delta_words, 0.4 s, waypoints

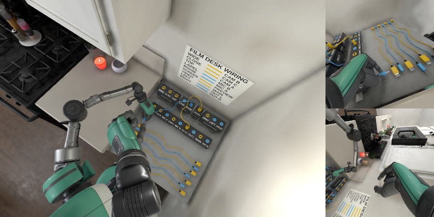R -35 445 123, 38 67 64, -85 -1 52, 10, tips 15 29 125, 15 65 125, 6 44 74, -10 40 66, -21 39 60. L -29 996 311, -19 94 -29, -85 -1 53, 0, tips 15 -36 125, 16 -58 126, 7 -44 67, -10 -40 59, -21 -39 53. Base. Camera 1028, 8 93 36, 100 -8 0

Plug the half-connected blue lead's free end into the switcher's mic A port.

R right 0 close 1t500500500i499500500m500500499r500500500l500500500 L right 0 tipaway 0 open 1t501489497i502510497m500499496r500499497l500499498 B500500500
